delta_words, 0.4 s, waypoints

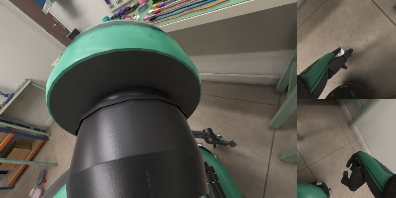R 179 529 -246, -32 94 -6, 94 31 -16, 5, tips 18 32 106, 18 61 108, 7 44 74, -10 40 66, -21 39 60. L -25 910 162, -25 83 -50, -38 -56 -73, 7, tips 69 -88 86, 27 -145 95, 3 -74 137, -17 -145 98, -50 -124 82. Base. Head 80 49. Camera 980, -41 71 58, 86 50 0

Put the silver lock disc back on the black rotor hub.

R right 0 open 1t500500500i500500500m500500500r500500499l500501499 L near 1 tipaway 0 open 23t500500500i507499498m501442485r494497496l500500501 B500500500 E499500
